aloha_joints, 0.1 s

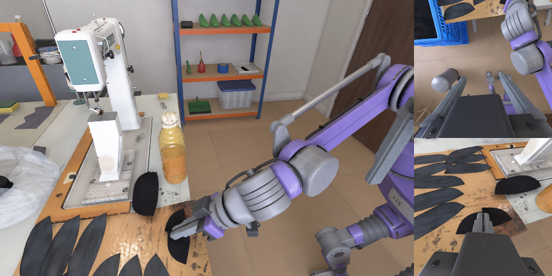R joints -20 48 95 -41 50 59, 734 -3 779, 65 -25 -71, -36 -93 0, 3. L joints -1 13 59 0 79 1, 460 165 1035, 0 0 -100, 0 -100 0, 80. Torso joints 160. Camera 716 286 1237, -14 -81 -57, -99 17 1
[-0.025, 0.219, 1.036, -0.005, 1.373, 0.025, 1.00, -0.355, 0.830, 1.666, -0.721, 0.869, 1.027, 0.03, 0.160]

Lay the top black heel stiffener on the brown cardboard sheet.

[-0.025, 0.222, 1.035, -0.005, 1.374, 0.025, 1.00, -0.354, 0.837, 1.667, -0.713, 0.872, 1.022, 0.00, 0.160]
